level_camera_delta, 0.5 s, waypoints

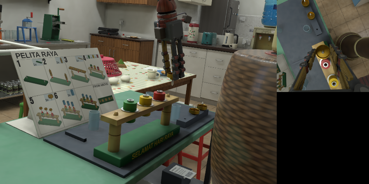R 136 170 988, 23 96 16, 56 0 -83, 43. Camera 410, 2 25 97, 100 -9 0

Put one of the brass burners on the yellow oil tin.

R441478426500431500491
